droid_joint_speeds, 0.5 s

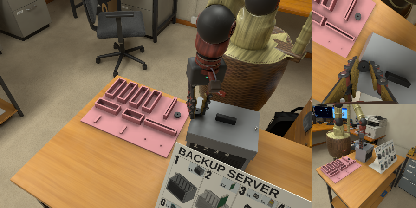R joints -7 5 32 99 0 44 140, 532 61 209, 0 0 -100, -73 68 0, 24. Torso joints 251. Camera 991 269 737, -54 -43 -72, -64 77 2

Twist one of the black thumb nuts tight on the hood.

[0.00, 0.01, -0.02, 0.02, -0.01, -0.02, 0.87, 0.73, 0.000]
